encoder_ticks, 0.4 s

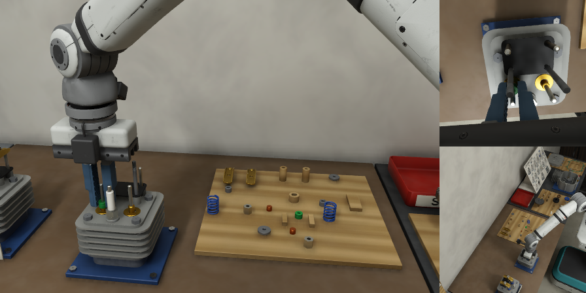R joints -56 45 77 0 58 56, 419 535 112, 0 0 -100, 0 -100 0, 13. Torso joints 534. Base. Camera -137 285 450, 91 12 -40, 13 -99 0
1408,2562,2921,2046,2711,2686,13,534,0,0,2048

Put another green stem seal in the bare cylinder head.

1408,2555,2920,2046,2718,2686,28,534,0,0,2048
